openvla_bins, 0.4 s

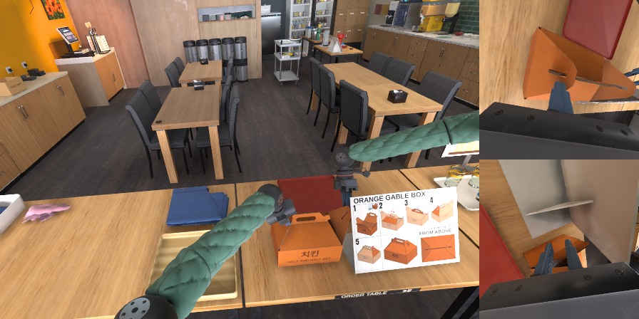R 445 198 1025, 8 100 -1, 2 -1 -100, 24. L 183 242 965, 41 57 71, 89 -42 -17, 0. Base. Camera 930, -6 -83 -55

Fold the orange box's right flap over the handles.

95 126 111 176 125 129 55 128 128 128 128 128 128 0 128 128 128
